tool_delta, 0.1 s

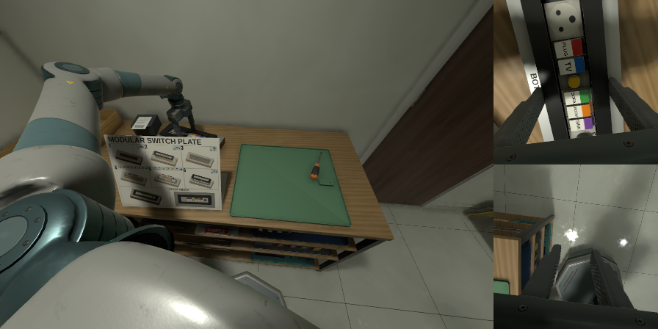R 602 424 10, 0 100 0, -12 0 -99, 44. L -316 590 708, 0 100 0, 34 0 94, 95. Base. Head 27 50. Camera 665, 0 77 64, 100 0 0

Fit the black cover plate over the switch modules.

R500500500 L500500513500500500490 B500500500
